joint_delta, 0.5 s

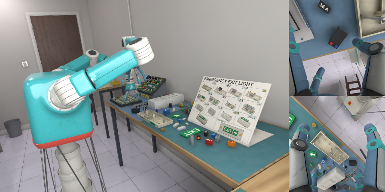R joints 109 36 -70 91 111 -98 -10, 417 -39 306, 0 0 -100, 0 100 0, 126, tips 0 -73 123, 72 0 123, 0 72 123, -72 0 123. L joints 106 56 -116 87 -64 62 -22, 525 280 113, -1 0 -100, 47 -88 0, 83, tips 0 48 123, 96 0 109, 0 -49 123, -96 0 109. Torso joints 377. Base. Camera -19 -1034 486, 43 87 -25, 88 -47 -11

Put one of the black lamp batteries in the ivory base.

R500500500501500500500500 L411434502429474445486476t500492499i499500500m500511499r501500500 B500500500
